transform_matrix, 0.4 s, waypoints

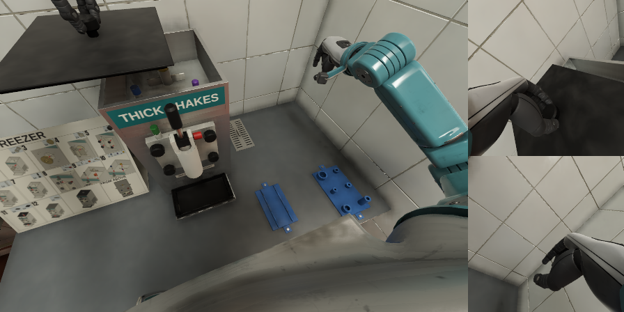R 531 -436 1063, 47 -16 -87, 83 -27 50, 14, tips 15 26 124, 15 68 126, 6 43 74. L 579 93 1231, 0 0 -100, -97 26 1, 28, tips 15 -24 124, 24 -67 126, 6 -67 125. Base. Camera 139 -25 1344, 53 -20 -82, -35 -94 0
right matrix: 0.310 0.827 0.470 0.531 0.951 -0.266 -0.158 -0.436 -0.006 0.496 -0.868 1.063; gripper: 0.014; thumb: 0.015 0.026 0.124; index: 0.015 0.068 0.126; middle: 0.006 0.043 0.074
left matrix: -0.258 -0.966 -0.005 0.579 -0.966 0.258 0.001 0.093 0.000 0.005 -1.000 1.231; gripper: 0.028; thumb: 0.015 -0.024 0.124; index: 0.024 -0.067 0.126; middle: 0.006 -0.067 0.125
base: 0.000 0.000 0.000

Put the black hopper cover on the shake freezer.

right matrix: 0.304 0.829 0.469 0.530 0.953 -0.263 -0.152 -0.437 -0.002 0.493 -0.870 1.064; gripper: 0.016; index: 0.016 0.067 0.126
left matrix: -0.251 -0.968 0.001 0.602 -0.968 0.251 -0.001 0.010 0.000 -0.001 -1.000 1.206; gripper: 0.014; thumb: 0.018 -0.041 0.119; index: 0.022 -0.057 0.123; middle: 0.006 -0.059 0.122
